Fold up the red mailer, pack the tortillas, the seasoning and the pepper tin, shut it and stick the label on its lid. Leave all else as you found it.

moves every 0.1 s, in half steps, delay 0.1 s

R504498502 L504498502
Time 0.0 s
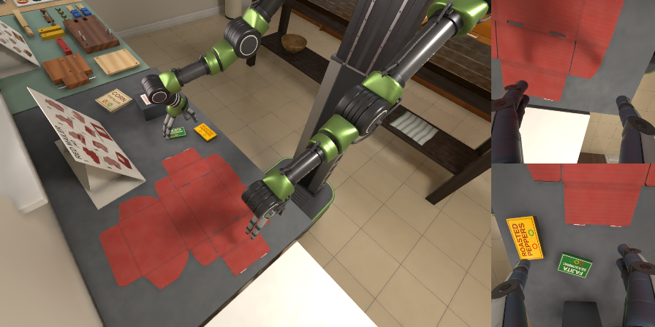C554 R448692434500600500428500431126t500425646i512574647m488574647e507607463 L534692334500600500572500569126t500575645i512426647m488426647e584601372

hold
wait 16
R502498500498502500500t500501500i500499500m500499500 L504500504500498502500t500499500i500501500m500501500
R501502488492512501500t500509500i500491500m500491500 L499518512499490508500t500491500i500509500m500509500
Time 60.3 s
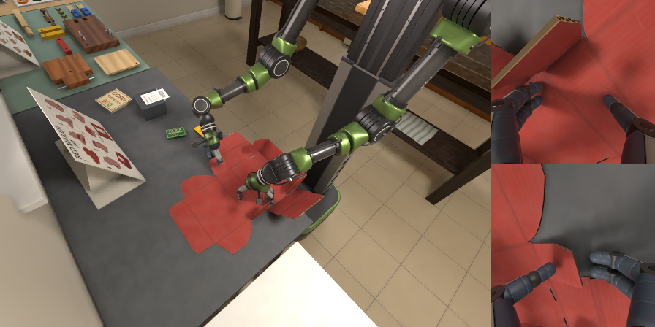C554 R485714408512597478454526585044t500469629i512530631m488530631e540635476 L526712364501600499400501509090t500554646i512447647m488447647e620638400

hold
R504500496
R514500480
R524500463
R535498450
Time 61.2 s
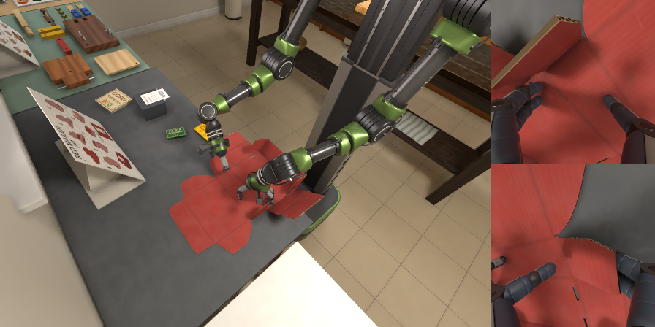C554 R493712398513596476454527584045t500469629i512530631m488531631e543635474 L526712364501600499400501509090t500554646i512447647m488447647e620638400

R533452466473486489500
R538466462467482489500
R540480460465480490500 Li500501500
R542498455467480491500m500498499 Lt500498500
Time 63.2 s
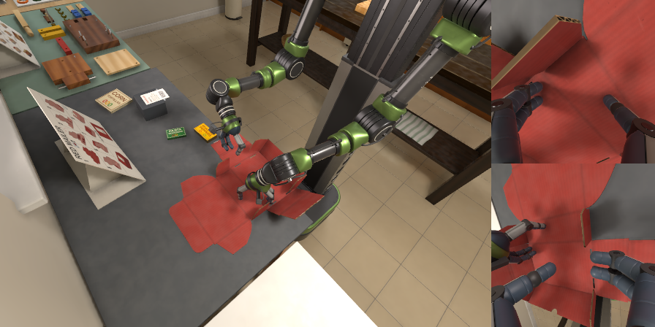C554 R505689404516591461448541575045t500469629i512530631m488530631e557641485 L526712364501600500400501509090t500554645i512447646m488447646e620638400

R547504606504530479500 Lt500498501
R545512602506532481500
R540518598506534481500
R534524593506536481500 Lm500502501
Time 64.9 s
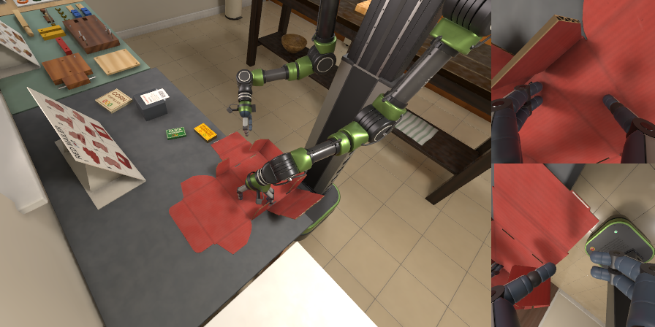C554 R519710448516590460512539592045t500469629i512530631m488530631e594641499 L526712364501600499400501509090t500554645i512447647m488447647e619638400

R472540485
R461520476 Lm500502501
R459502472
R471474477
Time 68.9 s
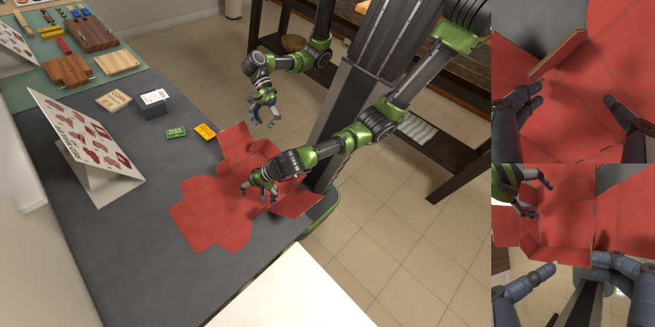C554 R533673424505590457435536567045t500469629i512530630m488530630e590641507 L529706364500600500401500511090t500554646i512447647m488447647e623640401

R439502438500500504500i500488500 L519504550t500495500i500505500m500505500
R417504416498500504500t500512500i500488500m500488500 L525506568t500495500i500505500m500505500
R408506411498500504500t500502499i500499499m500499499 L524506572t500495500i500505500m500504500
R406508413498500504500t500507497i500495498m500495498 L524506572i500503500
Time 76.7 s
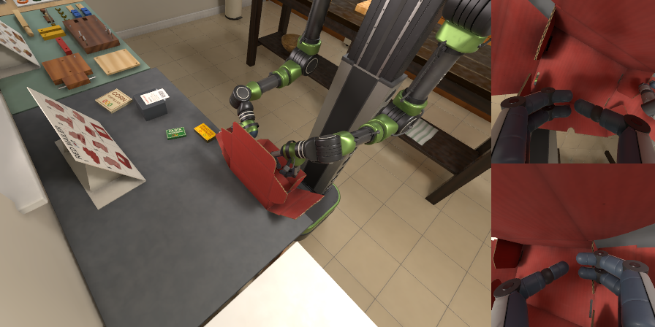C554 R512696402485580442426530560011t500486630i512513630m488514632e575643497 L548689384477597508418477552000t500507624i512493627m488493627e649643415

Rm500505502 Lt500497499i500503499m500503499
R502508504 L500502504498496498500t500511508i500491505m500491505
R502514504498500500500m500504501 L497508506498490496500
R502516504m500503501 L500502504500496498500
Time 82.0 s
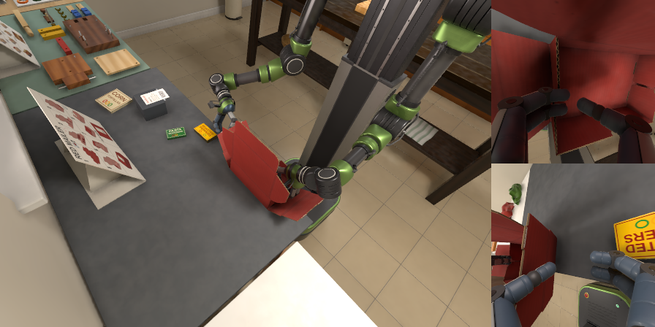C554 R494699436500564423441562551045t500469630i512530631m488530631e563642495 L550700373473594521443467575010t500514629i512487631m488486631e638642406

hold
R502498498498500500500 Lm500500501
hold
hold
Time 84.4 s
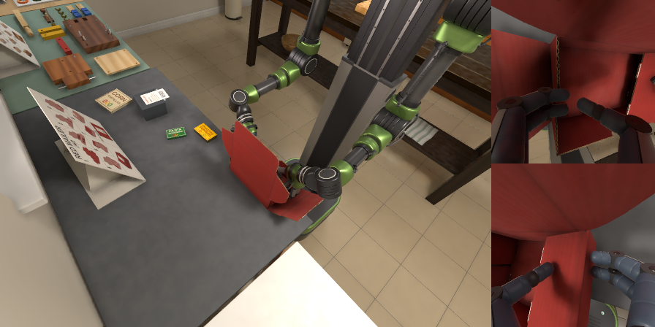C554 R512703404484578439424530558048t500466630i512530631m488530631e574643496 L550700372473594521443467575010t500514629i512487631m488487631e638642405

R493536509518528536500t500503500 Lm500498500
R497530510520526534500t500503500
R499528510519516532500t500503500
R499528508519504528500 Li500487507
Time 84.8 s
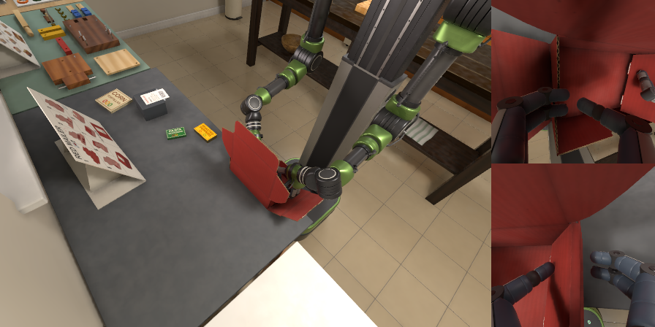C554 R510708406459578453430506572046t500467630i512530631m488530631e580642502 L550700372473594521443467575010t500514629i512487631m488487630e638642405

R498520504512498519500t500503499
R498510502507498509500
Lm500500501
hold
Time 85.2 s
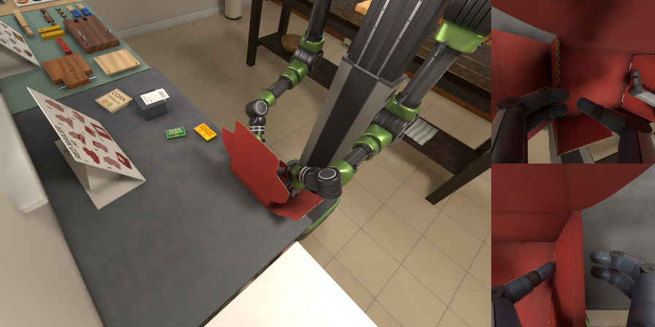C554 R510711407451577459430494572045t500469630i512530631m488530631e580642503 L550700372473594521443467575010t500514629i512487631m488486630e638642405

hold
Ri500499500m500499500
R498502500500498504500t500501500i500491500m500491500
R498500502501498506500t500501500i500488500m500488500
R498498502501498508500t500503499i500500499m500500499 Li500488507
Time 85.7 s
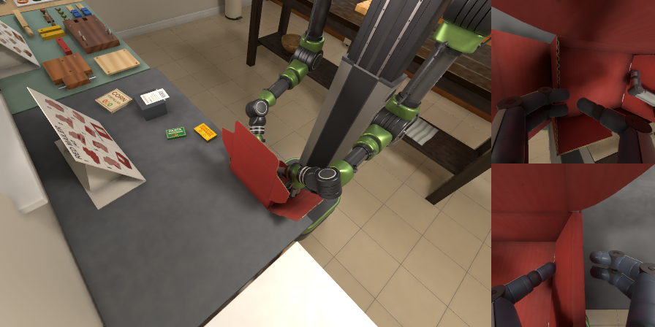C554 R510711407451577459430493571042t500469630i512528631m488528631e580642503 L550700372473594521443467575010t500514629i512487631m488487631e638642405

R496498504503496506500t500509497i500500498m500500498
R496498504503496506500t500515493i500497497m500497497
R496496504503496506500t500518491i500492496m500491496
R496494502501496506500t500513493 Lm500499501
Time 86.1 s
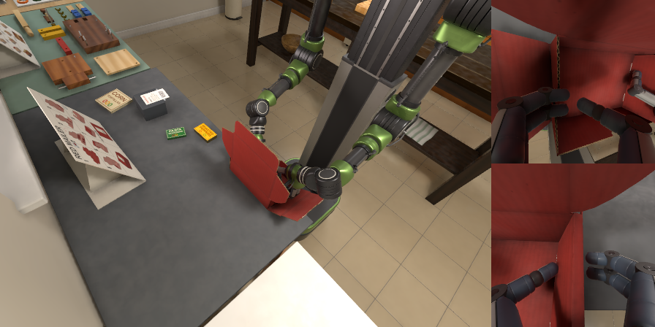C554 R510711407449576459429489570032t500475628i512524629m488524629e580642504 L550700372473594521443467575010t500514629i512487631m488487630e638642405

R496494502502496504500t500512495i500490497m500490497
R496494504502496504500t500509498i500491499m500492499
R496494504502496504500t500508499m500493499
Rt500504501i500496501m500497501
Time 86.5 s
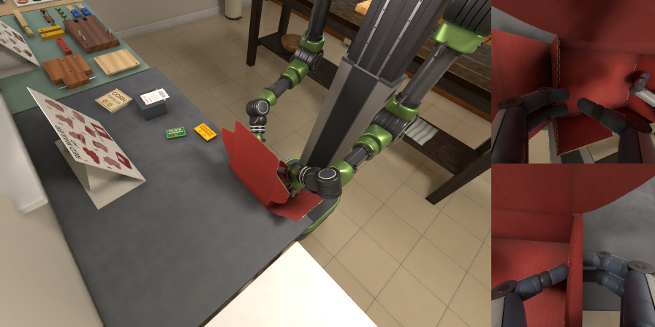C554 R509710407447575460428486568008t500488622i512514626m488512626e580642504 L550700372473594521443467575010t500514629i512487631m488487631e638642405

Rt500502502i500498501m500500503
Rt500499502i500500501m500504503
Rt500498502i500501501m500505503
R498498500t500498502i500502501
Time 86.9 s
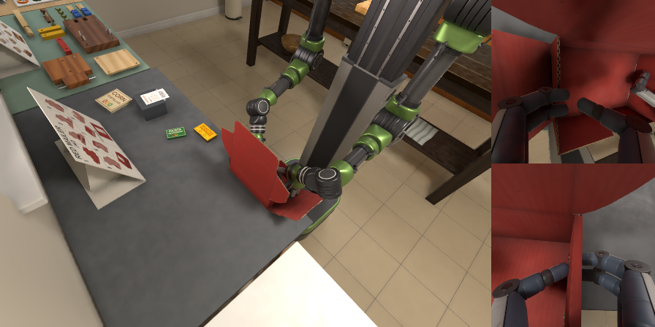C554 R509710408447574460427484567008t500487626i512513629m488511628e581642504 L550700372473594521443467575010t500514629i512487631m488487631e638642405

Rt500497502m500503501
R500500500500500498500t500502500i500499500m500499500 L502512504
R500500500498502496500t500508495i500495497m500495497 L502508504
R500500500496504496500t500514491i500491495m500490495 L502504504
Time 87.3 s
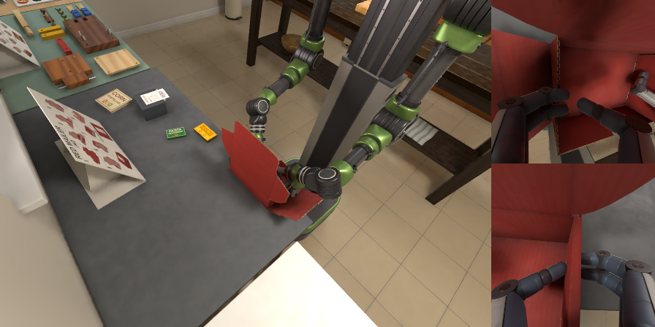C554 R509709408447574459427485567014t500484628i512515630m488515630e581642504 L550700372473594521443467575010t500514629i512487631m488487631e638642405

R498498500496506496500t500512492 L502502504
R500498500496506496500t500511494i500490497m500493498 L502498504
R500496502496504496500m500494498 L502496504i500490505m500500499
R502498502495504494500t500511494i500490496 L500496504i500492504
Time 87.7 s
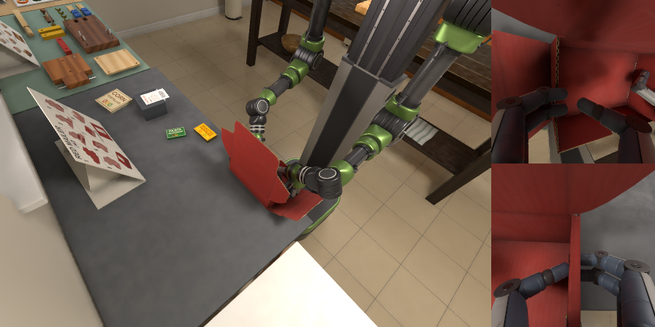C554 R509709407447575459429488570005t500489626i512512628m488509627e581642504 L550699372473594521443467575012t500514629i512484633m488486631e638642406

R502498502495504494500t500512493i500490495m500492496 Li500494502
R502498502496504496500i500490495 L502500502i500496501
R502498502496504496500t500511494i500491496m500493497 Li500498500
R502498500494504497500t500509496i500493497m500494498 Li500499500
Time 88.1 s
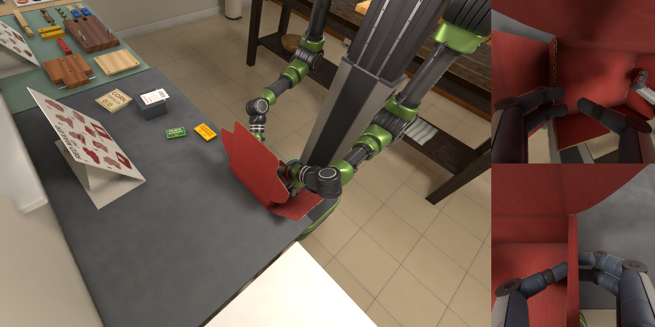C554 R509709407448575459431492572004t500489627i512511629m488509628e581642505 L550699373473594522443466575013t500514629i512481635m488487630e638642406

R502498500493506495500t500508496m500495497 Li500501499
Rm500494497 Li500502499
R502498502496504496500 Li500503498
R502498502496504496500t500509495i500493497m500492496 Li500503499
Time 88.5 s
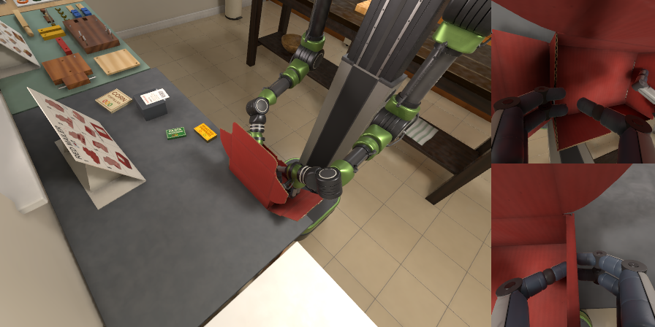C554 R509709407449575458433496574004t500489628i512511629m488510629e582642505 L550699373473594522443466575012t500514629i512482633m488487630e638642406

R502496500493506495500 Li500503499
R502496500495506494500t500511494i500492496m500490495 Li500502499
R502498500495506494500t500512492i500491495m500489493
R500498502496506496500t500513492i500491495m500488493 Li500501499
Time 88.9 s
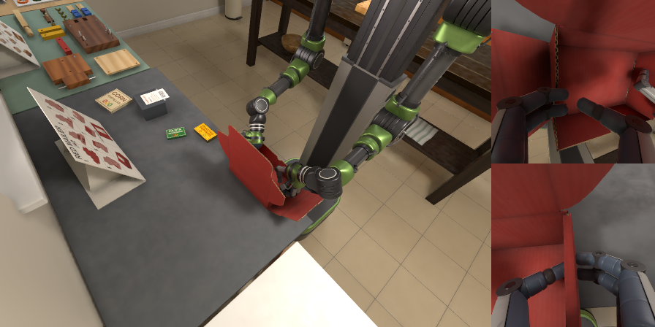C554 R509709407450575458436500576004t500489628i512510629m488510629e582642505 L550699373473594522443466575010t500514629i512486631m488487630e638642406

R500498502494506497500i500490495
hold
R502498500
Lm500500501
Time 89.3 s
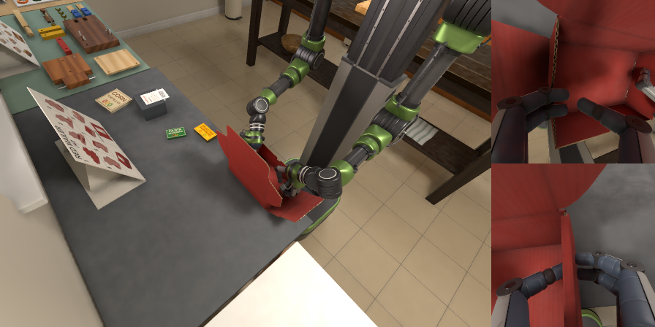C554 R509709407450575457438503578004t500489628i512510629m488510629e582642506 L550699373473594522443466575010t500514629i512487631m488487630e638642406

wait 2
Lm500501500
R502498502i500491495m500487492
R504496504 L502500502
hold
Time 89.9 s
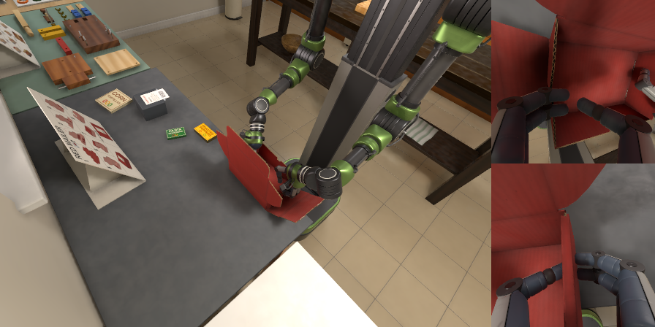C554 R509709407450575457438503578004t500489628i512510630m488510629e582642506 L550699373473594522443466575010t500514629i512487631m488487631e638642406

hold
hold
R502508500504496502500
R500516500509490507500
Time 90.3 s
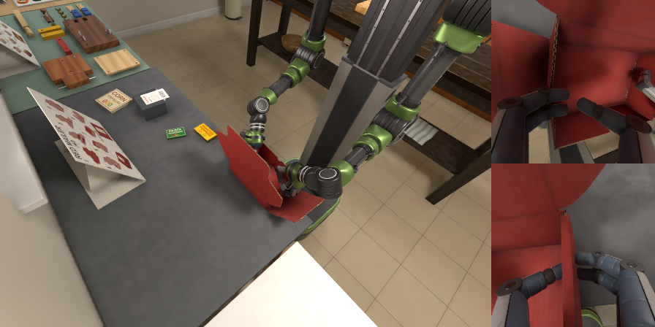C554 R509708407450575457438503578004t500489628i512510630m488510629e583642506 L550699373473594522443466575009t500514629i512487631m488488631e638642406

R500522500513486511500 Lm500499500
R500526502515484512500
R500534502515484512500
R500540502515484512500t500513491i500489494m500490496
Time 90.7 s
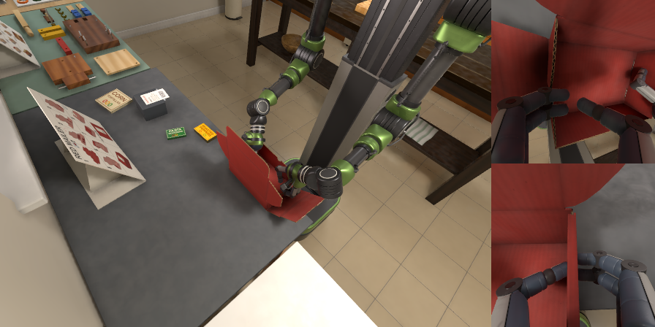C554 R509710407447574459432492573004t500490627i512511629m488510628e581642505 L551699373473594522443466575010t500514629i512487631m488487631e638642406

R500540504517484512500
R500536504517482512500
R501534506515482512500
R501534506513482513500
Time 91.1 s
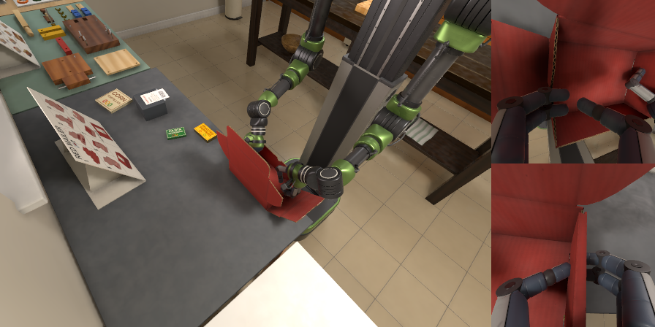C554 R509711407445574461427480565005t500491625i512515630m488510628e580642503 L551699373473594522443466575010t500514629i512487631m488487631e638642406

R501532506509486511500
hold
hold
hold
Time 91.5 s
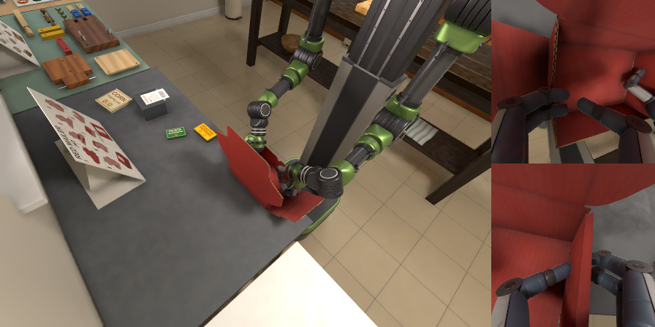C554 R509711407444574462425474560005t500491625i512516630m488509628e579642503 L551699373473594522443466575010t500514629i512487631m488487631e638642406

R501532506501492506500t500508497i500486495m500493498
R501534506501490508500t500506499i500488497m500495499
R501534506503490508500t500504500i500490497m500497499 L496502498500502500500
R499534506503488510500t500503500i500490497m500498499 L494504497
R499534506501488510500t500502500i500491497 L489506495500502500500
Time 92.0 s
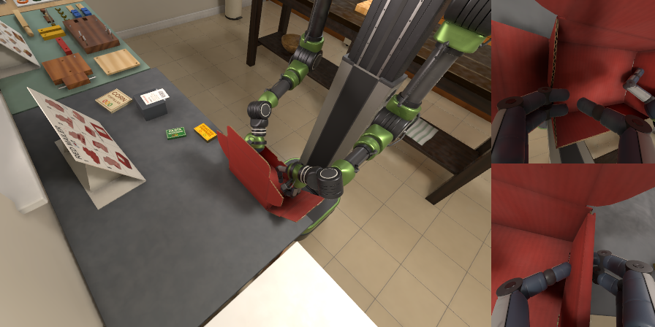C554 R509711407444574462424471558006t500490626i512517631m488509629e579642503 L551699373473594522443466575010t500514629i512487631m488487631e638642405

R499534506499490512500t500501500i500491497m500499500 L489506495500502500500
R498534504499492510500t500501501i500492498m500500501
hold
Li500499501
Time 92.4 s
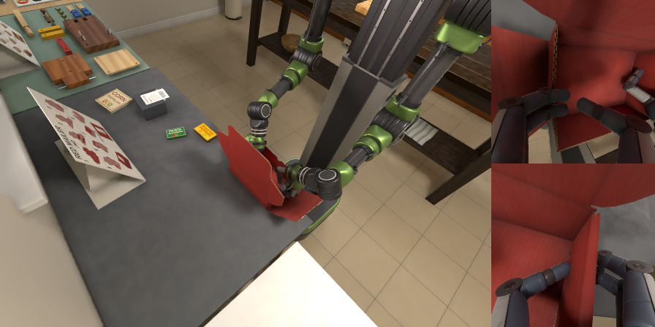C554 R509712407443574463423467555007t500489627i512518632m488509629e578642502 L550699372473594523444466576009t500514629i512488630m488487630e637642404

Rt500501500
hold
Li500498501
hold
R498528504491496507500t500502499 Li500498502
R498526504486502501500t500506497i500488495m500497498
R498524504481510494500t500510494i500485493m500493496
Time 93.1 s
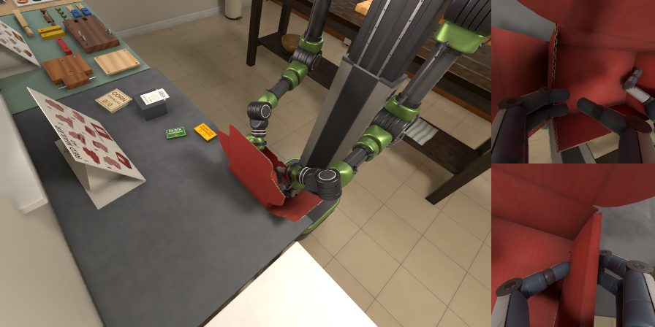C554 R509712407444574464422467554008t500489628i512518632m488510630e578643502 L550699372473594523444466576009t500514629i512488630m488487631e637642404

R498520504477516490500t500512492i500484492m500492495
R498516504475518489500t500511493 Li500498501
R498514504477518488500
R500512504479518488500
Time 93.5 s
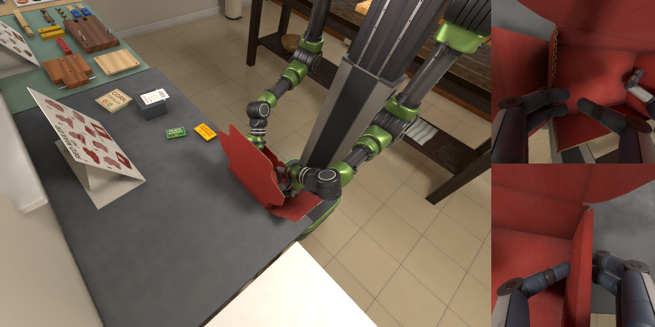C554 R509712407446576463426479564005t500490628i512515632m488509629e579642503 L550699372473594522444466576009t500514629i512488631m488487631e637642405

R500510504483512492500
hold
hold
L498502500
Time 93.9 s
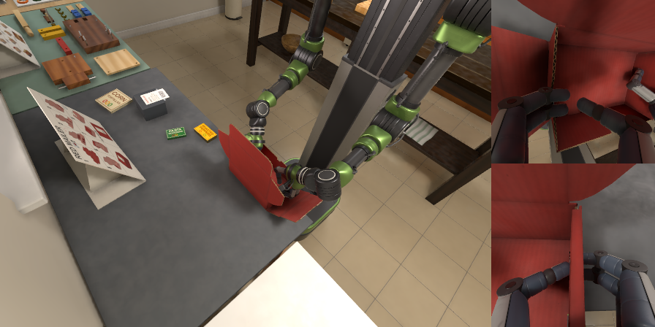C554 R509712407448576461431490572004t500490628i512512631m488510630e580642504 L550699372473594522444466576010t500514629i512487631m488487631e637642404

Li500497501
Ri500490494 Lt500501500
L498484500t500509500i500487501m500490500
L498456500t500518500i500478500m500481499
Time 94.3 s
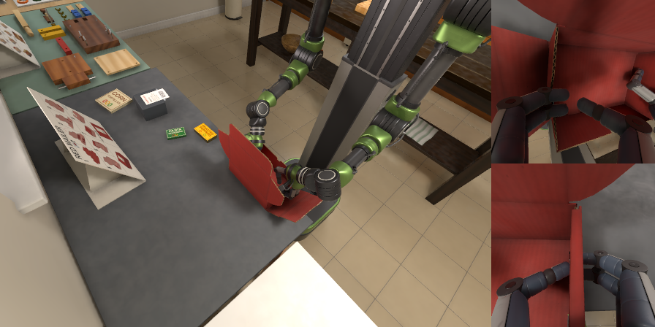C554 R509712407448576461431490572004t500490628i512512631m488510630e580642504 L550699372473594523444466576011t500514630i512486631m488487631e637642404

L502430496500500504500i500479500m500483500
L507420491499498510500i500491499m500490500
L514426480494492521500i500500499m500497500
L521440470491488531500t500501500
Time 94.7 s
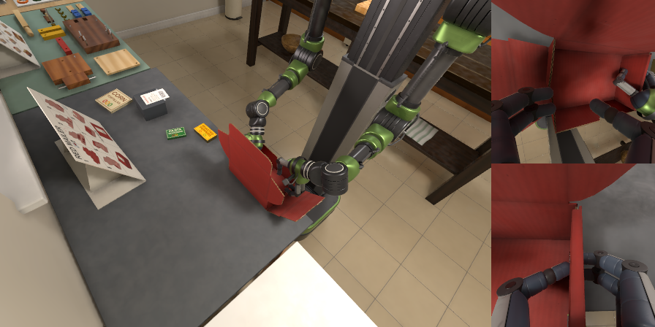C554 R509712407448576461431490572004t500490628i512512631m488510630e580642504 L550687371469593522445464575046t500531630i512466631m488469630e638642405

L528456457490486537500
L533468448492486541500
L541480431494486537500i500501500
L551492412497488530500
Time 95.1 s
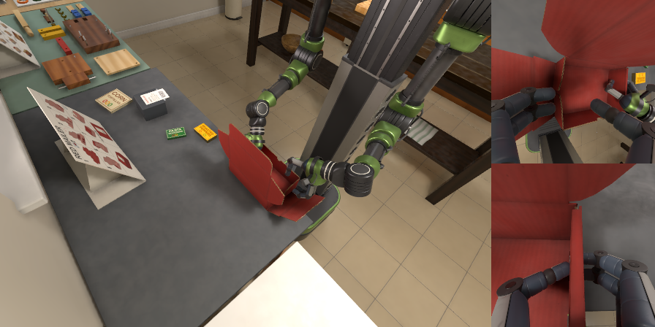C554 R509712407448576461431490572004t500490628i512512631m488510630e580642504 L555679362447584513448456573046t500532630i512469630m488469630e644643411

L560508397500492522500
L565518391502494516500
L563528391501494512500
L559540395501492510500
